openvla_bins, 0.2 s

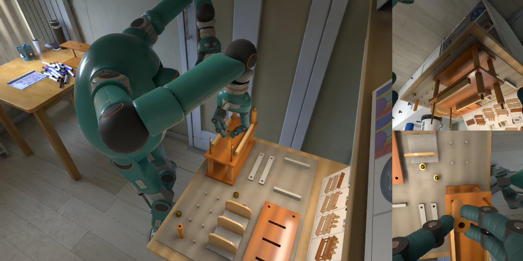R 95 4 726, -2 73 68, -88 -34 34, 6, tips 0 -11 145, 12 11 146, -12 13 146. L 68 -217 1007, 14 97 20, 99 -16 7, 126, tips 0 75 145, 12 -74 147, -12 -74 147. Base. Camera 753, -5 -75 -66

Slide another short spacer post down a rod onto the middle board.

137 122 136 128 127 130 0 128 128 128 128 128 128 128 128 128 128 128 128 128 128 128 255 128 128 128 128 128 128 128 128 128 128 128 128
